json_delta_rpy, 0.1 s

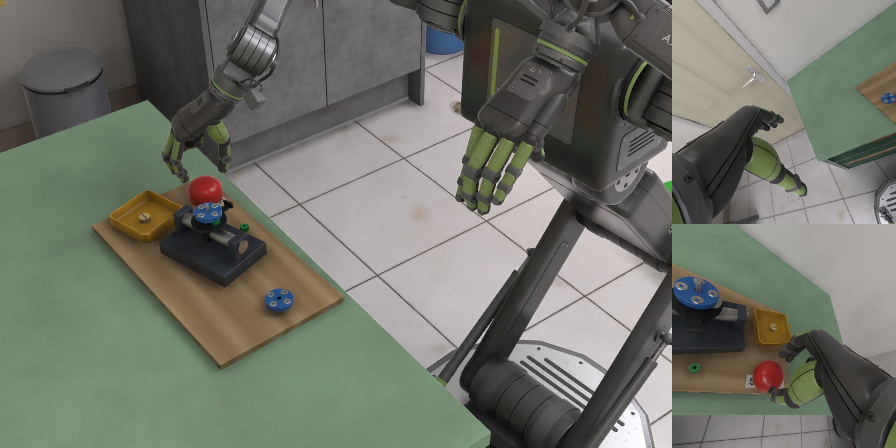R 421 -413 889, 0 0 -100, 91 -41 0, 50, tips 15 14 125, 23 79 126, 7 79 125, -10 40 66, -21 39 60. L 378 188 1184, 0 0 -100, -100 0 0, 96, tips 15 12 123, 21 -106 124, 4 -106 125, -13 -107 122, -28 -104 102. Base. Camera 1082 761 1847, -48 -60 -63, -76 65 -3

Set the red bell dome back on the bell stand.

{"right": {"position": {"x": -0.1, "y": -0.2, "z": -2.7}, "grip": 0.54, "thumb": {"thumb_x": 0.2, "thumb_y": -2.3, "thumb_z": 0.0}, "index": {"index_x": 0.0, "index_y": 3.0, "index_z": 0.0}, "middle": {"middle_x": 0.0, "middle_y": 3.0, "middle_z": 0.0}}}
